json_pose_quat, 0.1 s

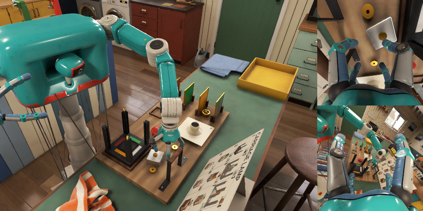R 416 -215 1273, -4 100 -7, 96 2 -26, 126, tips 0 -73 123, 72 0 123, 0 72 123, -72 0 123. L 586 152 940, -1 -2 -100, -67 -74 2, 73, tips 0 43 123, 43 0 123, 0 -43 123, -43 0 123. Camera 1014 -299 1628, -59 54 -60, 67 74 2
{"right": {"position": [0.416, -0.215, 1.273], "rotation": [0.550, -0.572, -0.456, -0.403], "gripper": 0.126, "thumb": [0.000, -0.073, 0.123], "index": [0.072, 0.000, 0.123], "middle": [0.000, 0.072, 0.123], "ring": [-0.072, 0.000, 0.123]}, "left": {"position": [0.586, 0.152, 0.940], "rotation": [0.011, 0.932, -0.362, 0.000], "gripper": 0.073, "thumb": [0.000, 0.043, 0.123], "index": [0.043, 0.000, 0.123], "middle": [0.000, -0.043, 0.123], "ring": [-0.043, 0.000, 0.123]}}

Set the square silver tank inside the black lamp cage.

{"right": {"rotation": [0.550, -0.572, -0.456, -0.404]}, "left": {"position": [0.583, 0.146, 0.943], "rotation": [0.011, 0.934, -0.358, -0.001], "gripper": 0.074, "thumb": [0.000, 0.044, 0.123]}}
